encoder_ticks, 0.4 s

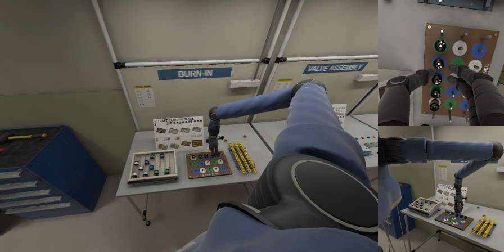R joints 88 77 -118 111 -66 -13 -30, 532 -585 87, -2 -6 -100, -89 46 -1, 29, tips 0 -26 176, 15 25 178, -15 25 178. Torso joints 924. Base. Camera 122 -62 890, 62 -45 -64, -59 -81 0
3054,2922,707,3316,1303,1896,1707,29,0,-26,176,15,25,178,-15,25,178,924,0,0,2048

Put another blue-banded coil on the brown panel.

3063,2781,703,3352,1223,1862,1866,27,0,-26,177,15,25,178,-15,25,178,926,0,0,2048
